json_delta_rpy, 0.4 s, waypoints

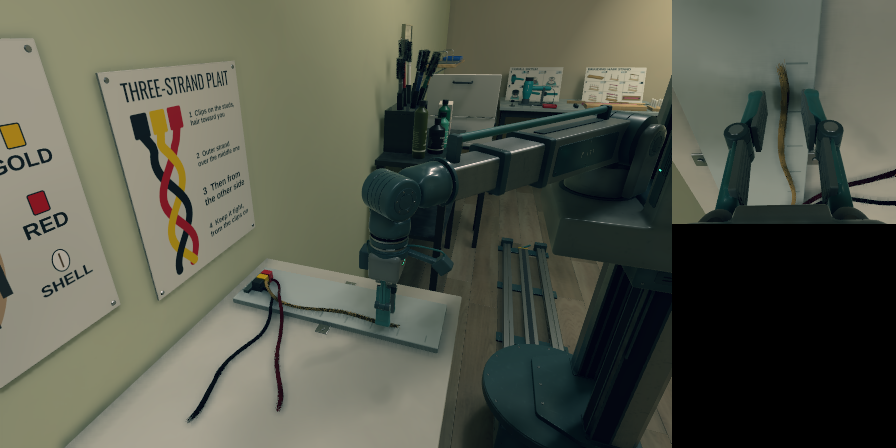R 444 511 824, 0 0 -100, -2 100 0, 29. Base. Camera 314 1060 1271, 34 -83 -43, -93 -37 -2

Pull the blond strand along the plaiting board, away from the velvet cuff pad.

{"arm": {"position": {"x": -3.3, "y": 2.9, "z": -16.7}, "rotation": {"roll": 0.0, "pitch": 0.0, "yaw": 12.3}, "grip": 0.00}, "base": {"forward": 0.0, "left": -0.3, "turn_left": 0.0}}
